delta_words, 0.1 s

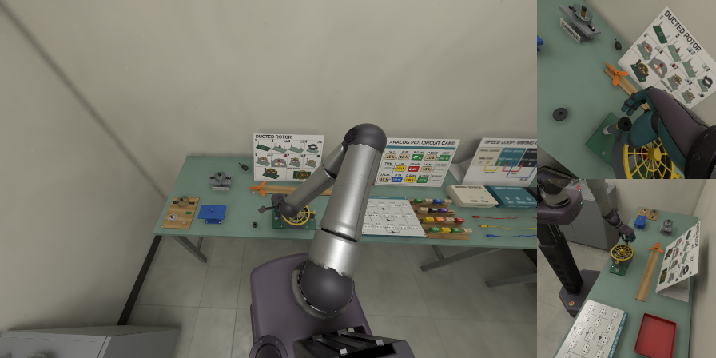R 39 821 448, -3 100 0, -17 0 99, 36, tips 15 21 125, 24 72 126, 7 71 126, -10 40 66, -21 39 60. Base. Head -10 52. Camera 941, 0 79 62, 100 0 0

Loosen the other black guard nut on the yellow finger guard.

R right 5 down 1 near 4 tipnear 1 cw 40 tipright 2 close 1t500500500i500500500m500500500r500500500l500500500 B500500500 E501499
